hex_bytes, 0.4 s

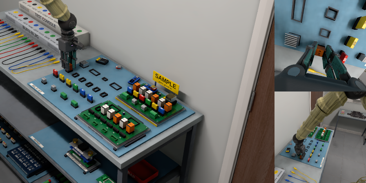R -274 1099 1838, 0 100 -1, -72 -1 -70, 27. Base. Camera 1147, 3 56 83, 100 -6 0

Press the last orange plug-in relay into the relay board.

81280A68C800800800FFF800800800
